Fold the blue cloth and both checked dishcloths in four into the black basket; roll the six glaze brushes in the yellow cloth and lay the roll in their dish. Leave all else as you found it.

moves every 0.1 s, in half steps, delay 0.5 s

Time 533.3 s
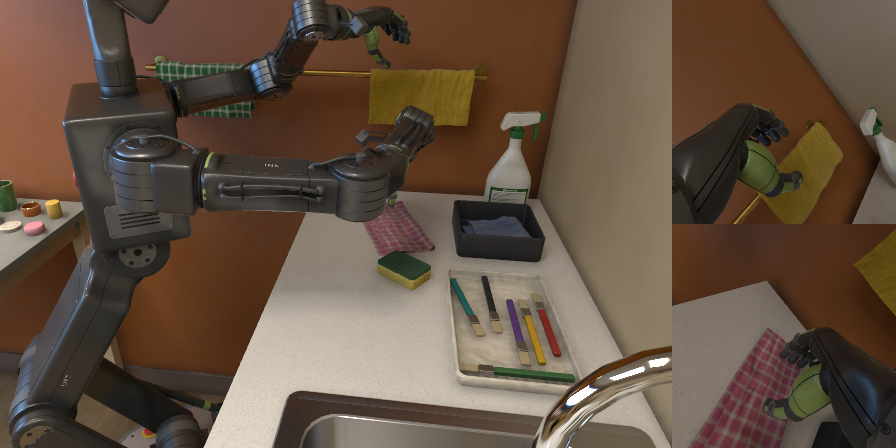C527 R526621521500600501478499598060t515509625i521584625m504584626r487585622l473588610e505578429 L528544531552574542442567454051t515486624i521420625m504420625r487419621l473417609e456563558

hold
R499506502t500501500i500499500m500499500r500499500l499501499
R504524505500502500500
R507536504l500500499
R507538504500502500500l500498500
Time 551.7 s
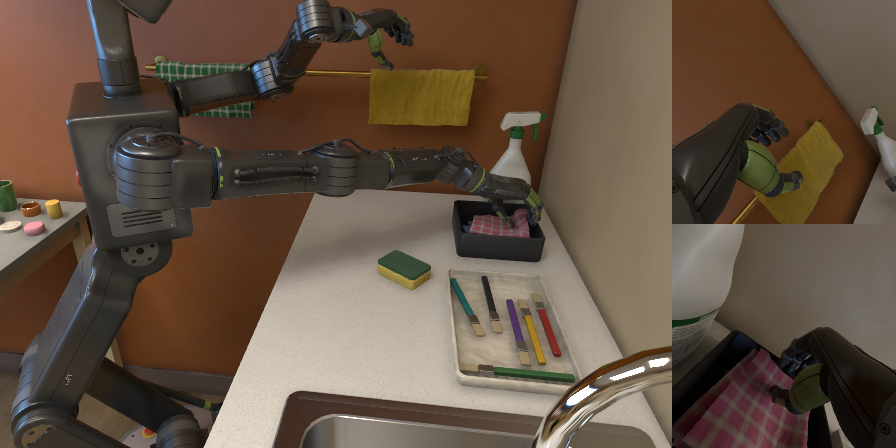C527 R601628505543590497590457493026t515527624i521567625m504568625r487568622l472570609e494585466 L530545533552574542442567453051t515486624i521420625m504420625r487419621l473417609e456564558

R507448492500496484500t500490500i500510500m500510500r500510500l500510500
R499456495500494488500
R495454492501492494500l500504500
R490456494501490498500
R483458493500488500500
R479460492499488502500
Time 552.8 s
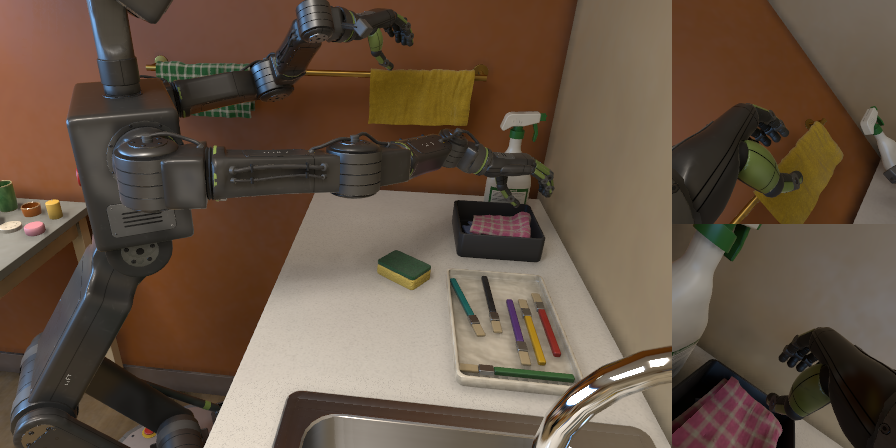C527 R602612503553585501585447502046t515516624i521578625m504578625r487578622l472580609e503577446 L530545533552574542442567453051t515486624i521420625m504420625r487419621l473417609e456564558

R445468484502488501500
R438468482501488503500e496480444
R437474484499490502500e493480449
R461484491499494502500
R485492498
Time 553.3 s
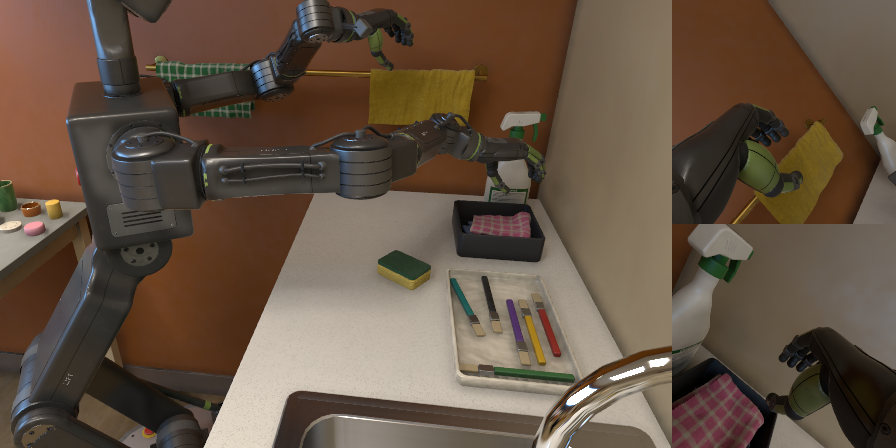C527 R592603499551586507585449512046t515516624i521578625m504578625r487578622l472580609e505570429 L530545533552574542442567454051t515486624i521420625m504420625r487419621l473417609e456564558

hold
hold
hold
R497498501
R492482490501498498500t500497500i500503500m500502500r500503500l500503500
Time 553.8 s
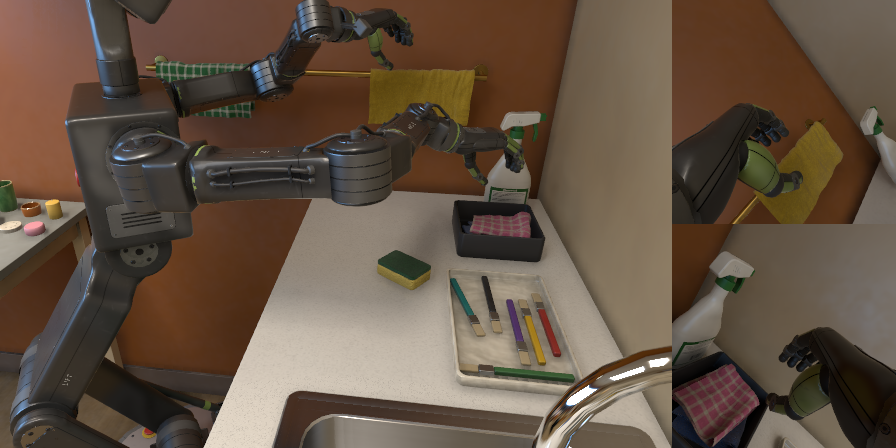C527 R580597495549586511584450519046t515516624i521578625m504578625r487578622l472580609e504565415 L529545532552574542442567454051t515486624i521420625m504420625r487419621l473417609e456564558

R482454475501492494500
R474432466502490492500l500502500
R471428467502490492500e483474450
R468432472501488494500e483474458
R466434480501488494500e482480459
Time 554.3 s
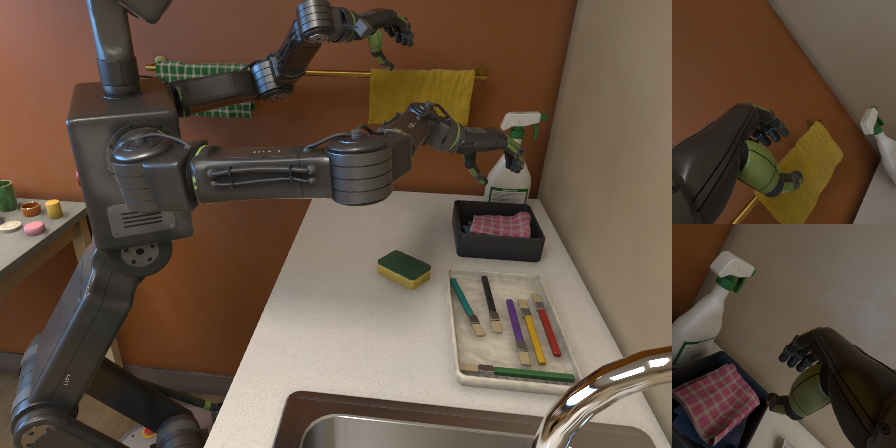C527 R580597495549587511584450519046t515516624i521578625m504578625r487578622l472581609e504565414 L530545533552574542442567453051t515486624i521420625m504420625r487419621l473417609e456564558

R466434487502490492500e484482468
R466438491502490492500e484480472
R463438496501488494500e485482477
R460440502501488494500
R459440506503488495500
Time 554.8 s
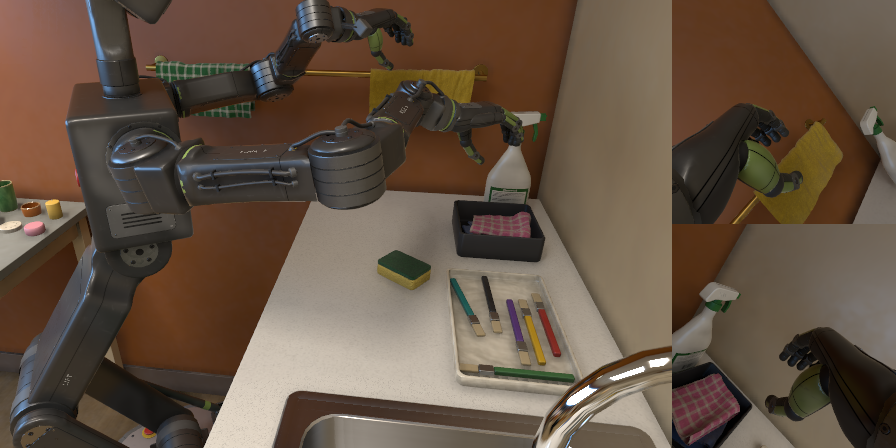C527 R573580487553583518579444526051t515514624i521580625m504580625r487581622l472583609e499560402 L529545532552574542442567454051t515486624i521420625m504420625r487419621l473417609e456564558

R454442510503488495500
R451444515503488495500
R449446519503488495500
R446446524501488494500e493476500
R443448529501488494500
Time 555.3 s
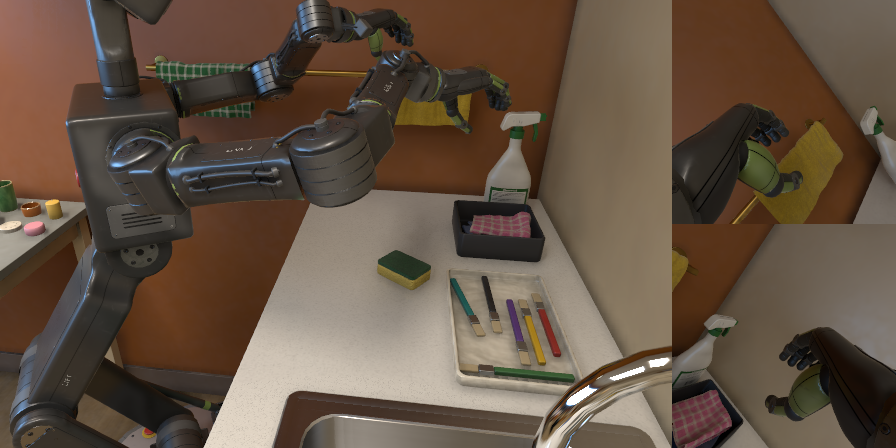C527 R563563486556579526572438533051t515514624i521580625m504580625r487581622l472583609e495555394 L530545533552574542442567453051t515486624i521420625m504420625r487419621l473417609e456564558

R452460525502492497500
R476482514
hold
hold
hold
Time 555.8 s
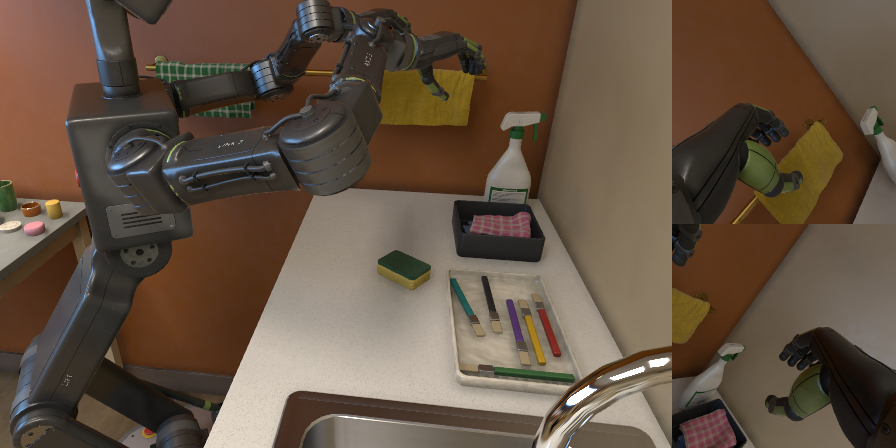C527 R552550490557575533565434538051t515513624i521580625m504580625r487581622l472583609e493550392 L530545533552574542442567453051t515486624i521420625m504420625r487419621l473417609e456564558

B499500502
B496499509
R495496501 B492498519
B487497529
B483496538
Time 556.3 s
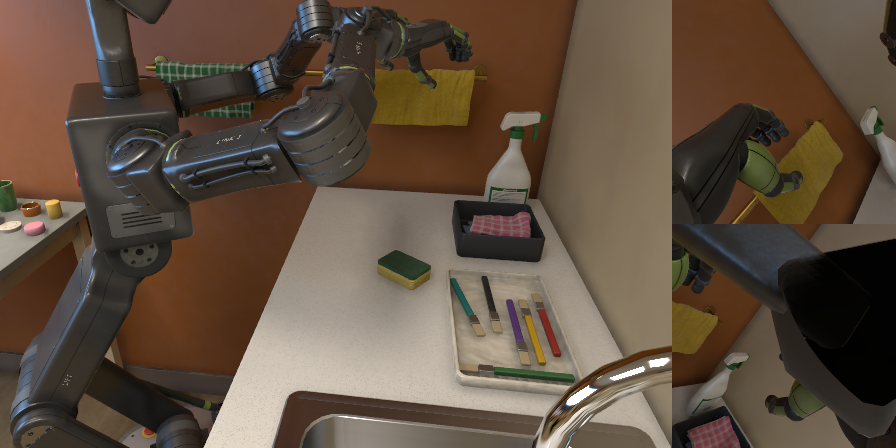C527 R546545494557574536563433540051t515513624i521580625m504580625r487581622l472583609e492547393 L530545533552574542442567453051t515486624i521420625m504420625r487419621l473417609e456564558

B479495547
B476494555
B473493562
B471492567
B468491572
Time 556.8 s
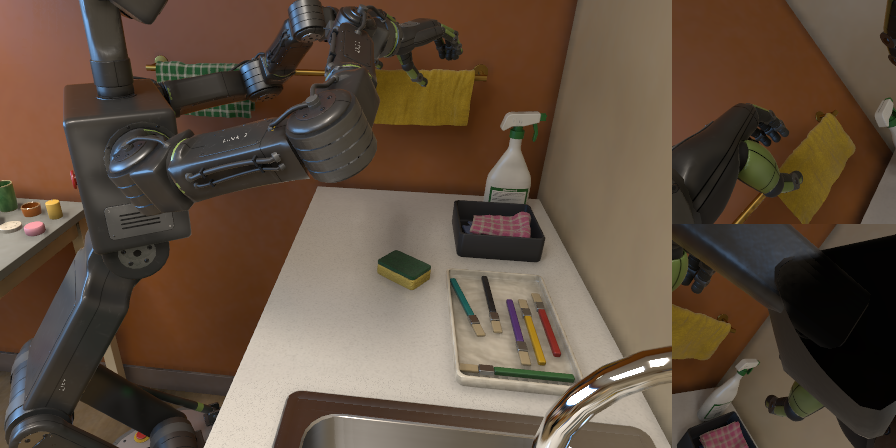C527 R541545501554574540560433544051t515513624i521580625m504580625r487581622l472583609e494547396 L522545539549574545445567450051t515486624i521420625m504420625r487419621l473417609e449564559

B467491575
B466491578
B466490579
B466490579
B466491577
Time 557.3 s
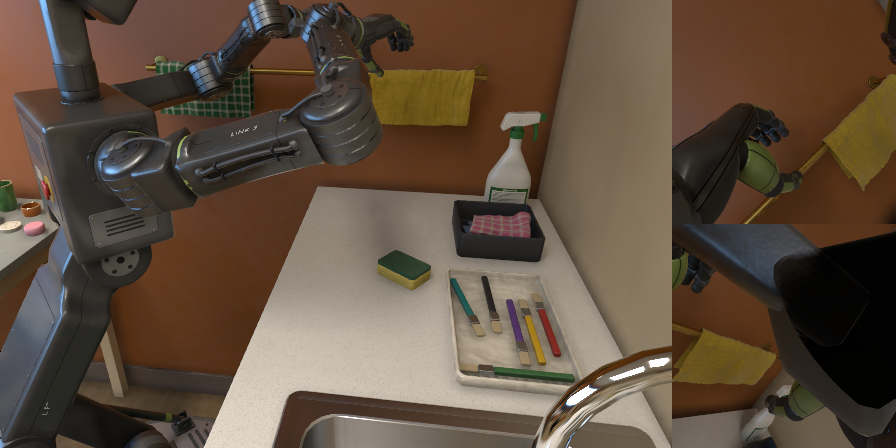C527 R519545524543574551548433557051t515513624i521580625m504580625r487581622l472583609e498547410 L492545557537574555458567438051t515486624i521420625m504420625r487419621l473417609e418564560

B467491575
B469492570
B472492565
B474493559
B477494552
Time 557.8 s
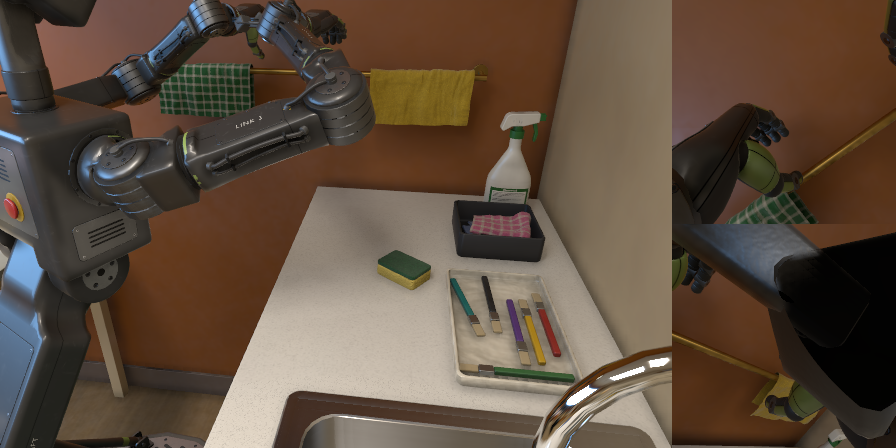C527 R484545546526574561529433569051t515513624i521580625m504580625r487581622l472583609e498547430 L449545569519574564479567429051t515486624i521420625m504420625r487419621l473417609e378564549

B481496544
B485496535
B489497525
B493499516
hold
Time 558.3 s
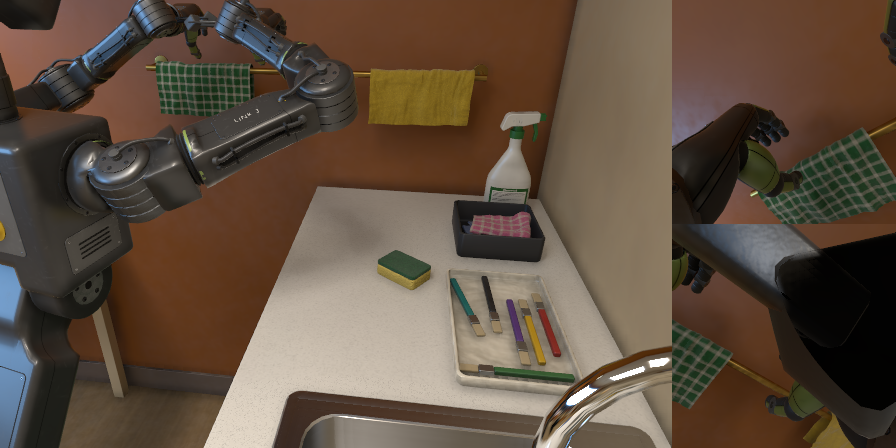C527 R451545555510574566511433574051t515514624i521580625m504580625r487581622l472583609e493547447 L411545568503574567497567426051t515486624i521420625m504420625r487419621l473417609e346564531

hold
hold
R492494507t500501500i500499500m500499500r500499500l500499500 L478498504500512500500t500499500i500501500m500501500r500501500l500501500 B500500501
R487490513500498500500 L458496507500522500500
R479490518 L445496512500526500500
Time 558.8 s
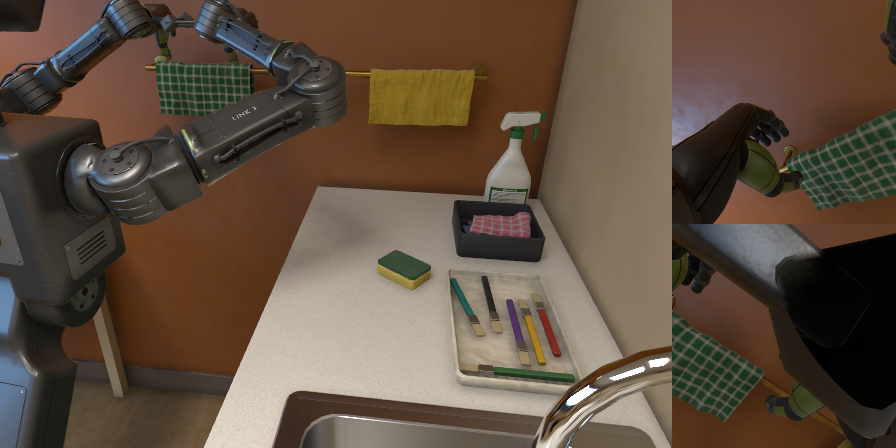C527 R437545556503574567503433574051t515513624i521580625m504580625r487581622l472583609e489547455 L396545565495574567505567426051t515486624i521420625m504420625r487419621l473417609e333564519

R479492520 L447496514500526500500
R486492521500498500500 L451498514500526500500
R489492519 L459498511500524500500
R495494508 L474498506502514498500
R496496500
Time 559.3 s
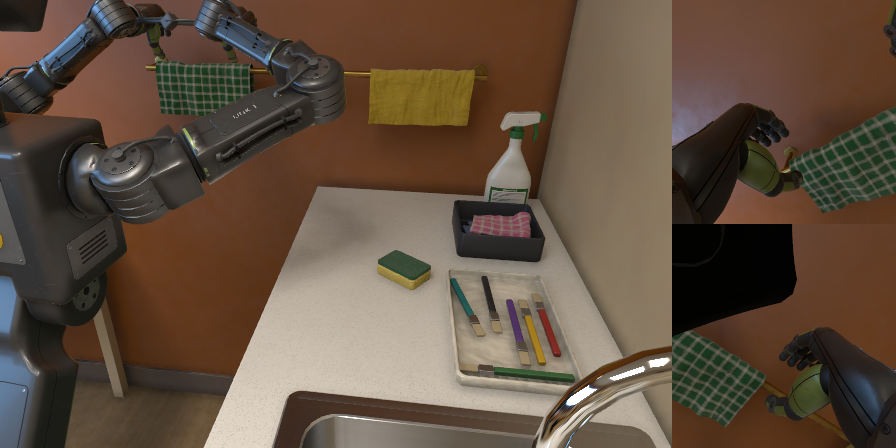C527 R436544559502575567503433574050t515514624i521580625m504579625r487580622l472582609e488547456 L391545567502574567497567426050t515486624i521421625m504421625r487420621l473418609e326566521

L500496496500502500500
L500496496
hold
R498500498t500501500r500498500l500498500 L496500500t500499500r500502500l500502500
R500508504t500507500i500497500m500499500 L499510510500498500500t500494500i500503500m500501500
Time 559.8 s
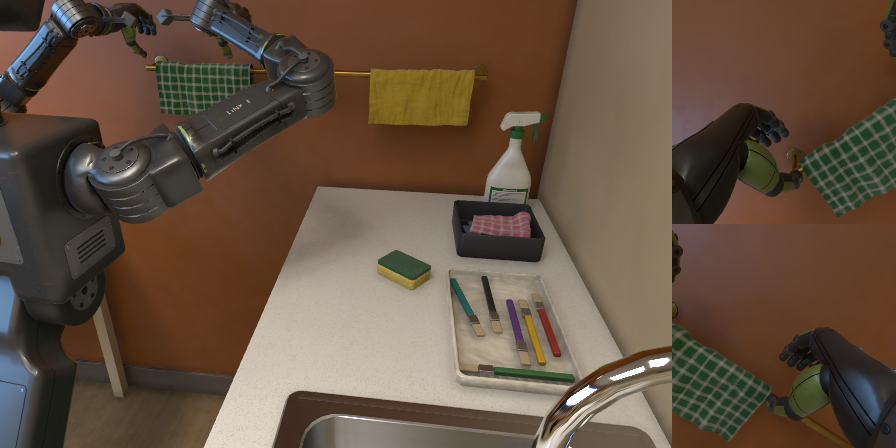C527 R432543564502575566502434575050t515514624i521580625m504579625r487580622l472582609e484546461 L381545570516574565483567428050t515485624i521421625m504421625r487420621l473418609e310573522

R503518510t500501500i500499500m501500500 L504518520t500499500i499500500m500500501e500510500
R503522514502500500500t500508499i500495500m500497500 L506522524t500493500i500504500m500502500e500508500
R503522516t500498500i500499500m500499500e499508508 L504524522t500502500i500500501m500501500
R501522516 L504522520i500499500
R499520516i500502500 L504522522i500499500
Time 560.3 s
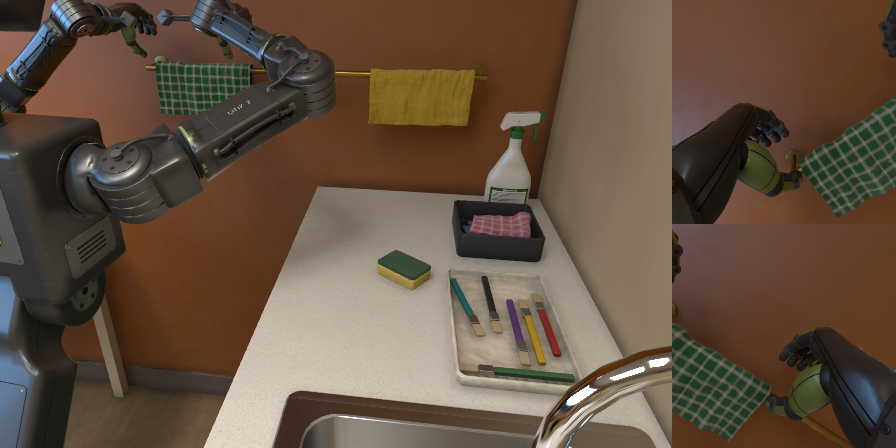C527 R433543564502575567502433575049t515515624i521580625m504579625r487579622l473581609e484546461 L381545570516574565483567428049t515485624i521421625m504421625r487421621l473419609e309573522

R499528518 L504526522
R500524520 L504522520
R500524520 L504524520
R498522520 L503524518
R497512512 L501512510
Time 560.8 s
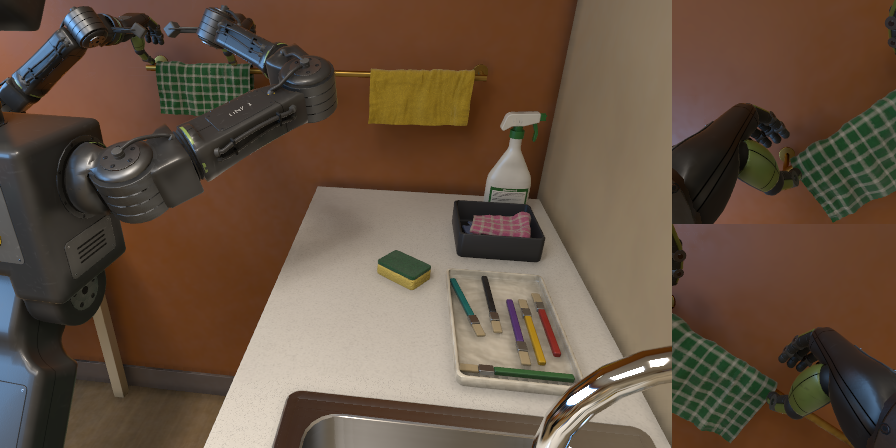C527 R434550568502574567502433574044t515517624i521577625m504577625r487578622l473580609e484548462 L383552577515574565483567428046t515483624i521422626m504422625r487422621l473420609e309576521

L498502502
hold
hold
hold
hold
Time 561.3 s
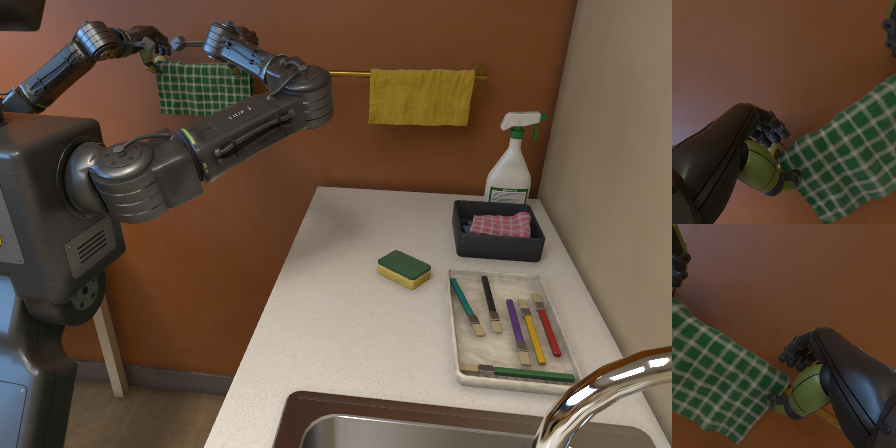C527 R434557574502574567502433574046t515516624i521578625m504577625r487578622l473580609e483552466 L384559583515574565483567428047t515484624i521423625m504422625r487422621l473420609e309581521

R498500500 L498500500
R498502504 L500502502
R498504506 L500506504
R498506504 L500506506
R496506504 L500506506
R496506506 L500506504
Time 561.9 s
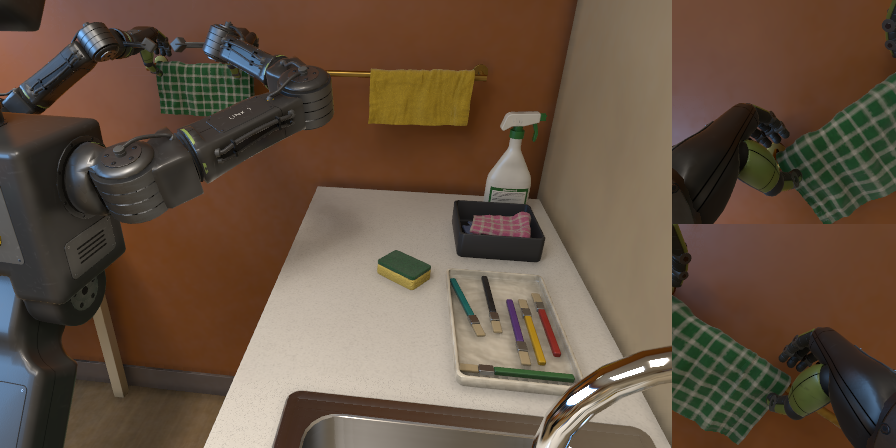C527 R434557574502574567502433574046t515516624i521578625m504577625r487578622l473580609e483553466 L384559583515574565483567428047t515484624i521423625m504422625r487422621l473420609e309581521

R498506506 L500506504
R498506504 L500504506
R498506504 L500504506
R498506504 L500506504
R498504504 L500504502
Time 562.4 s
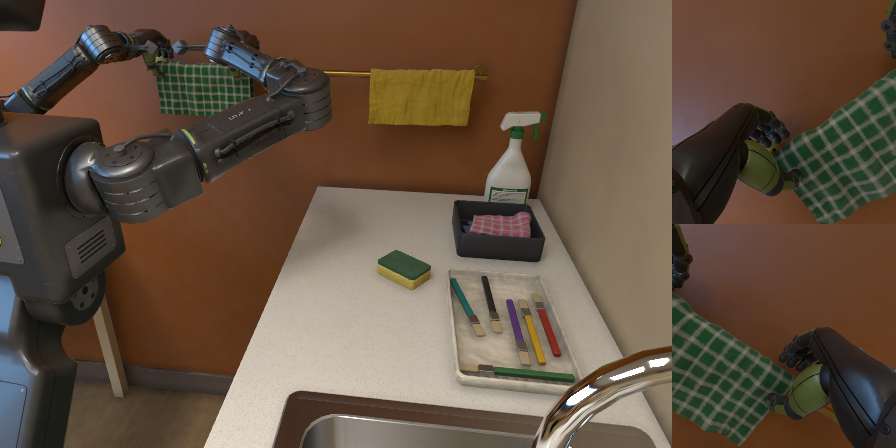C527 R434559576502574567502433574046t515516624i521578625m504577625r487578622l473580609e482554468 L385561585515574565483567428047t515484624i521423625m504422625r487422621l473420609e309582521

L498500500
hold
hold
hold
hold
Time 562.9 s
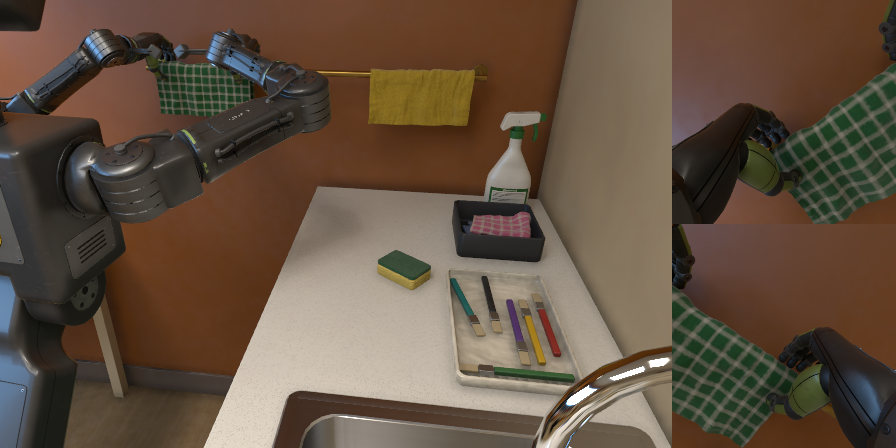C527 R434561578502574567502433574046t515516624i521578625m504577625r487578622l473580609e482555469 L385563587515574565483567428047t515484624i521423625m504422625r487422621l473420609e310583521

Rt500505500i500495500m500496500r500495500l500496500 Lt500495500i500505500m500505500r500505500l500504500
hold
Rt500505500i500495500m500496500r500495500l500496500 Li500505500m500505500r500505500l500504500
Rt500504500i500495500m500496500r500495500l500496500 Lt500496500i500505500m500505500r500505500l500504500
Rt500503500i500495500m500496500r500495500l500496500 Li500505500m500505500r500505500l500504500
Rt500503500i500495500m500496500r500495500l500496500 Lt500497500i500505500m500505500r500505500l500504500
Rt500504500i500495500m500496500r500495500l500495500 Lt500496500i500505500m500505500r500505500l500504500
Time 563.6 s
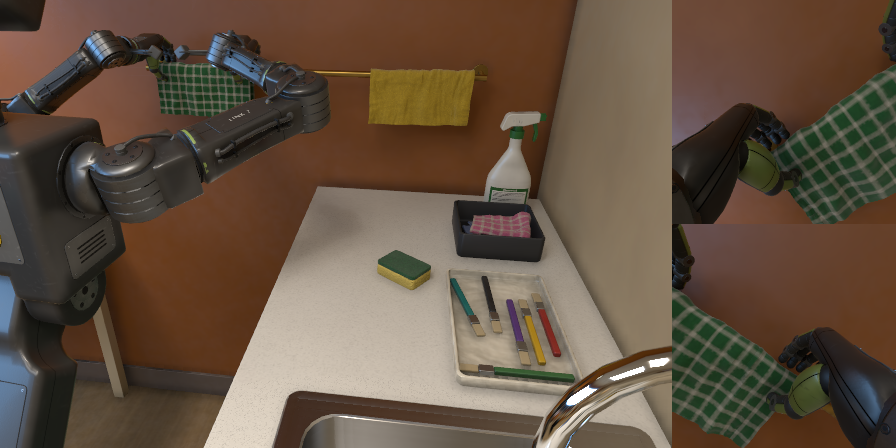C527 R434562579502574567502433574041t515519624i521575625m504575625r487576622l473578609e482555469 L385564587515574565483567428042t515482624i521425625m504425625r487424621l473422609e310583521

Rt500504500i500494500m500496500r500495500l500495500 Li500505500m500505500r500505500l500504500
Rt500504500i500493499m500496500r500494500l500495500 Lt500496500i500505500m500505500r500505500l500505500
Rt500504500i500492499m500496500r500494500l500495500 Lt499496500i500506500m500505500r500505500l500505500
Rt500504500i500497499m500495500r500494500l500495500 Lt499496500i500507500m500505500r500505500l500505500
Rt500504500m500495500r500493499l500495500 Lt500496500i500508499m500506499r500505500l500505500
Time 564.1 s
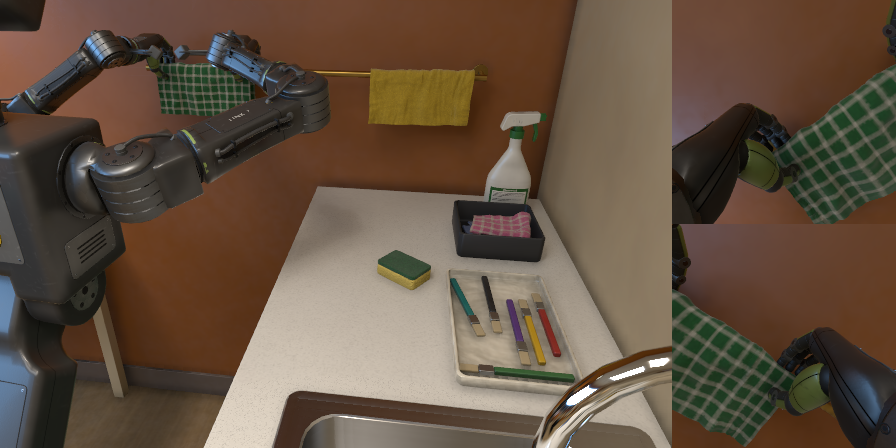C527 R434561579502574567502433574029t515524624i521568626m504569625r487568622l473572609e482555469 L385564587515574565483567428029t515477624i521433625m504433625r487432621l473428609e310583521

Rt500504500m500494500r500495499l500495500 Lt500496500i500510499m500507499r500506500l499505500
Rt500504500m500493499r501497499l500495500 Lt500495500i500505499m500507499r500506499l499505500
Rt499504500m500498499l500494500 Lt500494500m500502499r500507499l500506500
Rt499504500l500494500 Lt500495499r501503499l500506500
Rt500504500l500494500 Lt501492498i499511498m500506498r501504498l500507500
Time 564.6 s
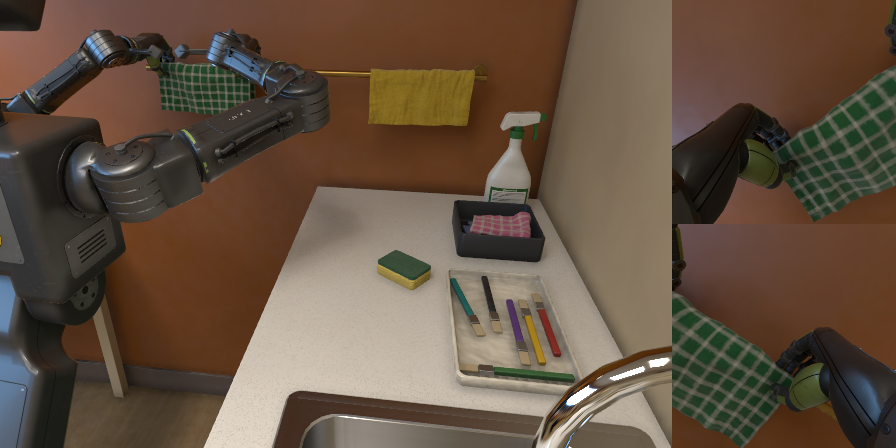C527 R434561579502574568502432574019t515530624i521565626m504565626r487562623l473564609e482555469 L385563588515574565483567428018t515471624i521437627m504438626r487439622l473436609e310583521

R498504496498500502500t500505500l500494500 Lt501488496i499514496m500508497r501506498
Rt500505500l500495500 Lt501484495i499516495r501505498
R498504498498500500500t500506500i500499500 Lm501508497
Rt500505499i500498500m501496499l500504500 Lr501505498
Rt501511496i500494499m501494498r500496498l500509500 Ll500501500
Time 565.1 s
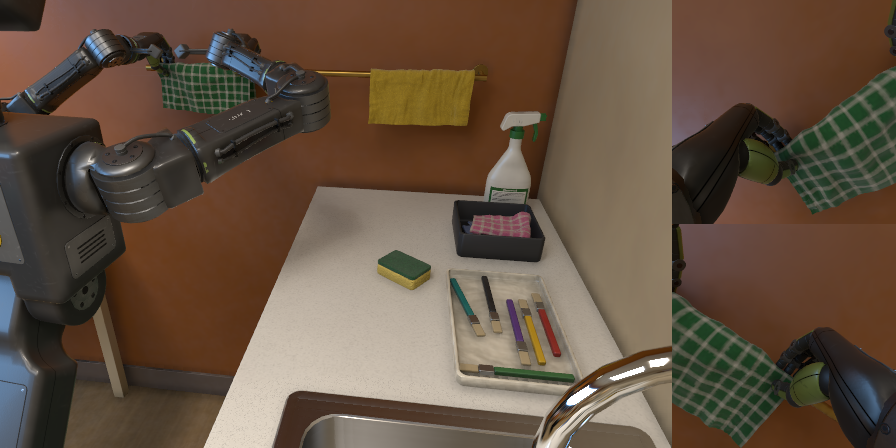C527 R434561579502574568501432574014t515536625i521565625m504565626r487562623l473555610e482555469 L385563588515574566483567428017t515470625i522438627m504439627r487440623l472444610e310583521

Rt501515494i500492498m500493498r500495498 Lm500508497
Rt501517494i500491498m500492498
Rr500497499
Rt501510497i500495499m500495499
Rt500504499i500499500
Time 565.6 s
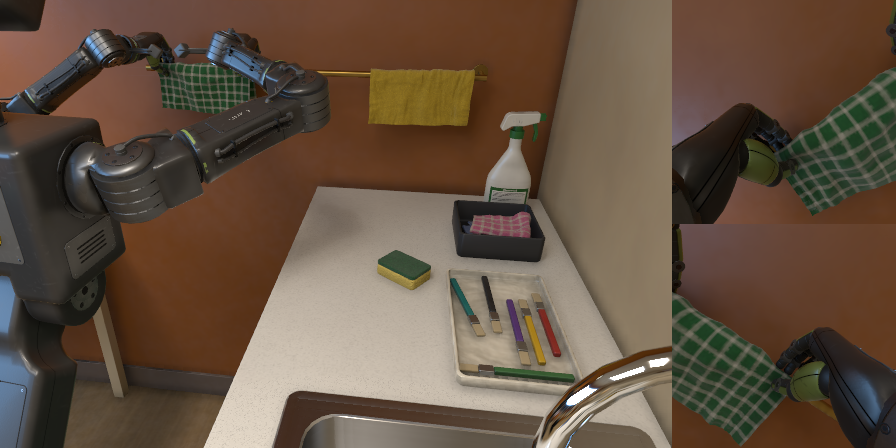C527 R434561578501574567501433574013t515537626i521565626m504565626r487563623l473552610e482555469 L385563588515574566483567428016t515470625i522439627m504440627r487440623l472448610e310583521

Rt500505498i500498499m500496498
Rt500506498i500497499m500495498l500499500
Rt501507497i500496499
Rt501509497r500499500
hold
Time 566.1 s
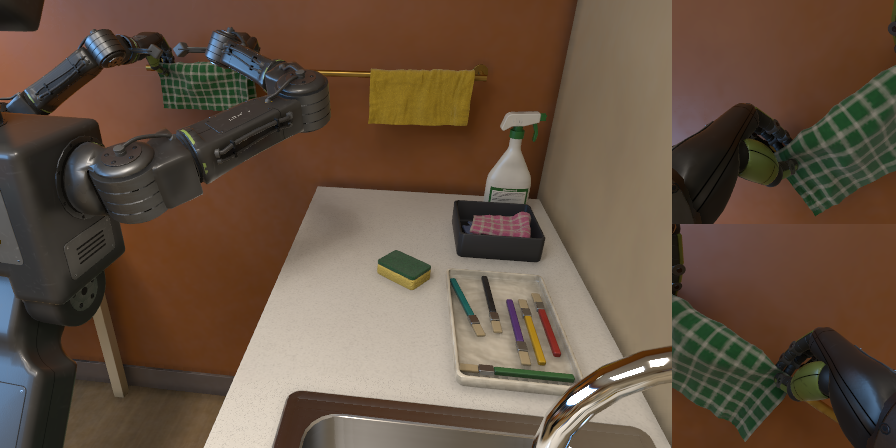C527 R434560578501574568501432574001t516545623i521560625m504562626r487559621l473558610e482555469 L385563588515574566483567428016t515470625i522439627m504439627r487440623l472449610e310583521

Rt501510496i499495498m501494498 Lt501483495
R500510504r500499500 L500502494i498516495
R500508504t501510496
R500508502 L499500492
Rr500499500 L497498492
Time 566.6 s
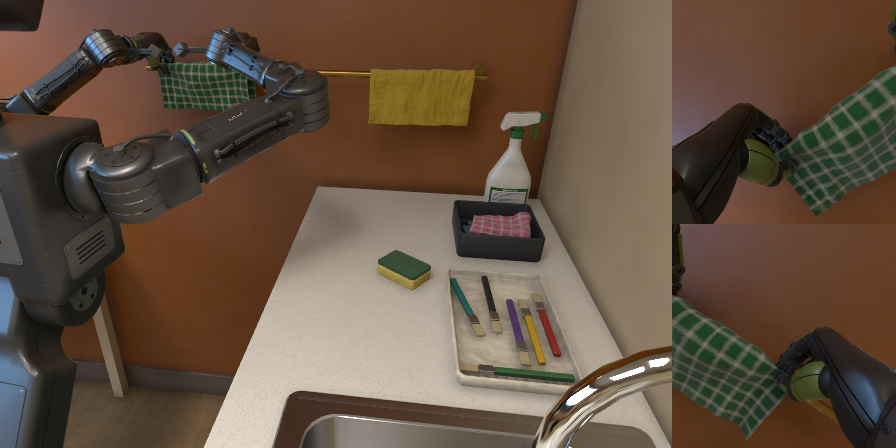C527 R434560578501574567501433574001t515545623i521560625m504562626r487558621l473558610e482555469 L385563588515574566483567428016t515470625i522439627m504439627r487440623l472449610e310583521

R500506502 L497496492t501483495
R500506500 L497494490
R500504500r500498500 L497494490
R500504500 L498498494m500508497
R500504500 L498504500t500496499i500507498m500503499
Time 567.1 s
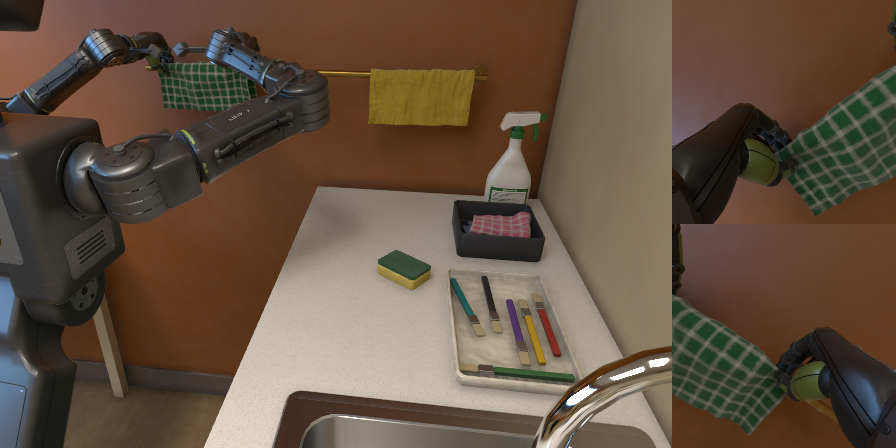C527 R434560578501574567501433574000t515545623i521560625m504562626r487558621l473558610e482555469 L385563587515574565483567428016t515469625i521439628m504439627r487440623l472449610e310583521

Rr501498499 L498504500
R500502498 L498502498t500496499i500508497m500503499l500501500
L498500498t500494498i500509497
R500500498r500499500 L498500496t500492498i500509497m500504499
R498500496 L498498496t500491497i499510497
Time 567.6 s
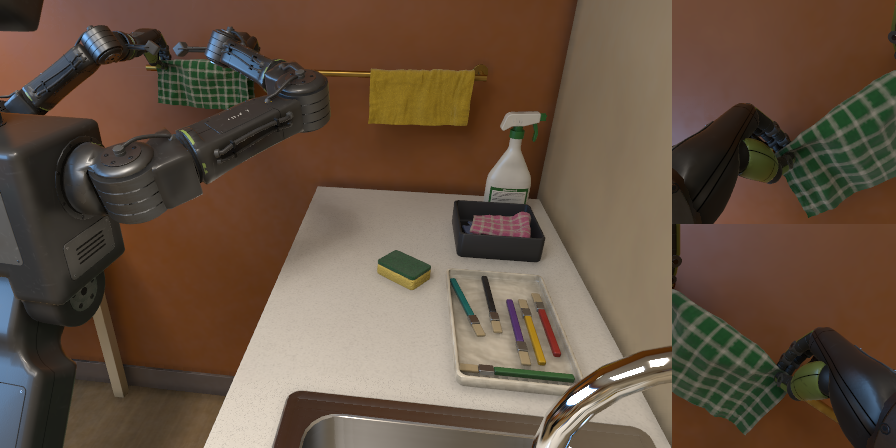C527 R434560578501574567501433574000t516546623i520560625m504561625r487556622l473558610e482555469 L385560586516574566483568428001t516461623i520445626m504445625r488445621l472449610e310582521

R498500496 L498496496t500490496i499511496m501504498l500501500
R500498496 L498496494t500489496
L498496494m500503499
R498498496 L498494494
R498498496
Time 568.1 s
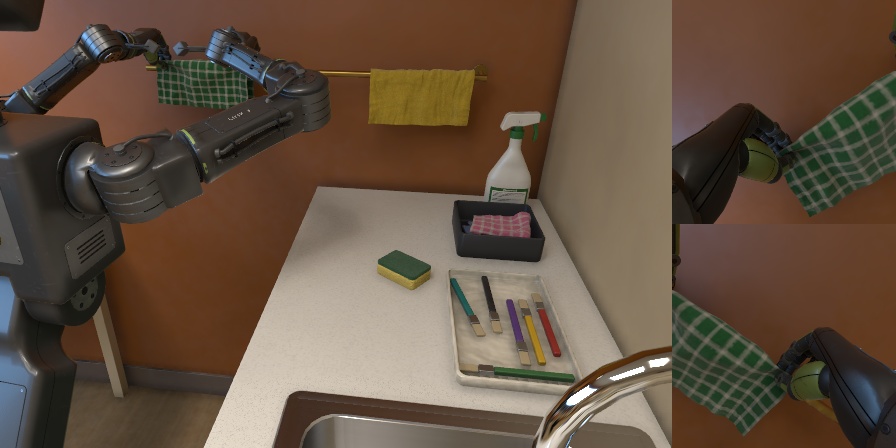C527 R434560577501574567501433574000t516546623i520560625m504561625r488555621l473558610e482554468 L385560585515574565483567428000t516461623i521446626m504446625r488445621l472450610e310582521

R498496496 L498494496
R498496496 L498494494
R498496494 L498492494
hold
hold
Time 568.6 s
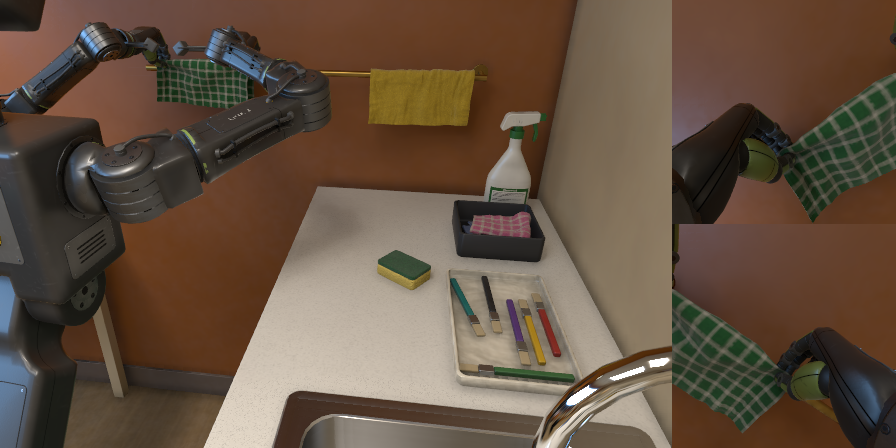C527 R434559577501574567502433574000t516546623i520560625m504561625r488555621l473558610e482554468 L385559585515574565483567428000t516461623i522447626m504448625r488445621l472451610e310581521

R498498498
hold
hold
hold
R497478488e498484496 L497482486
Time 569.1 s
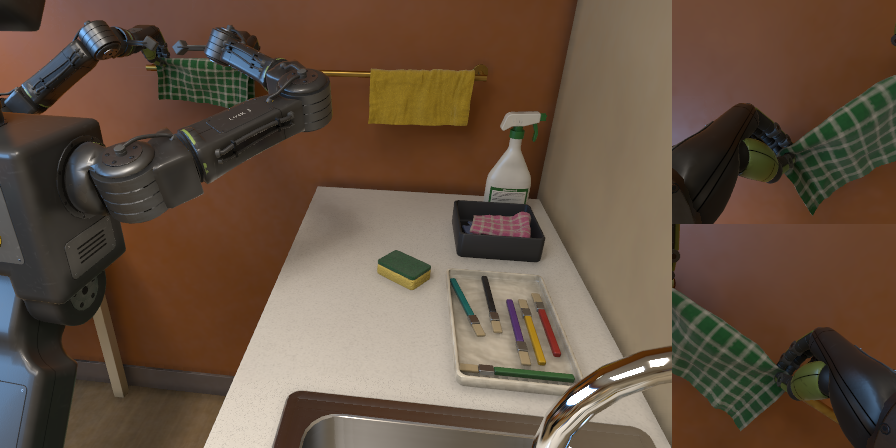C527 R434559576501574567502433574000t515546623i520560625m504560625r488555621l473558610e482554468 L385558584515574565483567428000t516461623i522447626m504448625r488445621l472451610e310581521

R496460478500502500500t502515493i500491497m500495498r500499500 L496468476500502500500t501484494i498513495m501504498r500501500
R496454470t502517492m500495498 L496462470t501482493i498514495m501505498
R494458470r500498499 L496466468i499515494
R496462470500502500500r500499500 L496472468500502500500t502481493r500501499
R498470468i499490497 L498476468t502481492m500505497
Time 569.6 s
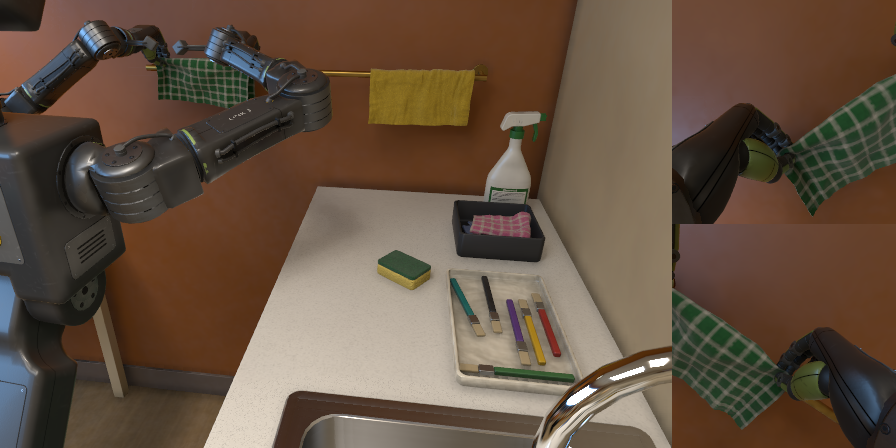C527 R434559576501574567502433574000t515546623i520560625m504560625r488555621l473558610e482554468 L385558584515574565483567428000t516461623i522447626m504448625r488445621l472451610e310581521

R499474466 L497478464m500506497
R499478462r500501500 L501480458e504480502
R503480458500498500500e514490473 L503482454500498500500
R505484456 L505484454
R507490457500498500500r500499500 L505488456500498500500
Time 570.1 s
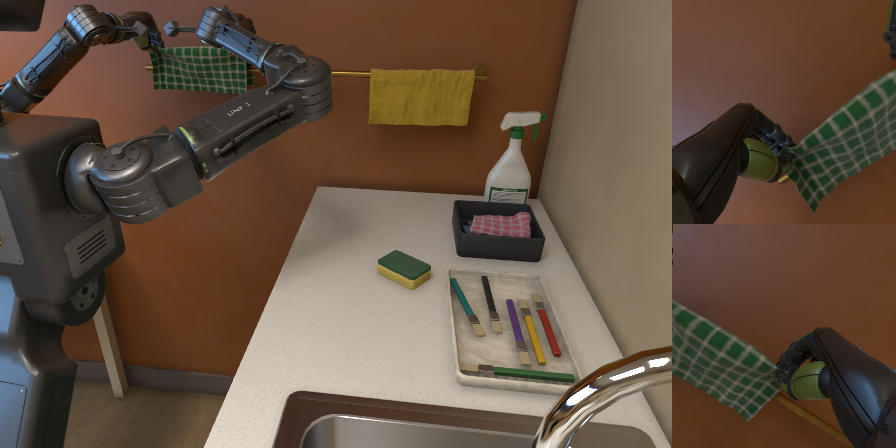C527 R433548569502574567503433574000t516547622i521560625m504558625r488553621l473558610e483549464 L384550576516574565482567428000t516460623i524448626m504448625r488447620l472451610e311576522

R505498462 L505498458
R503504466498498498500 L505506460498498500500
R503510466498496498500t502517492r500501500 L503512462498496500500
R503518466 L501520462498496500500
R504526468500498500500 L503528462
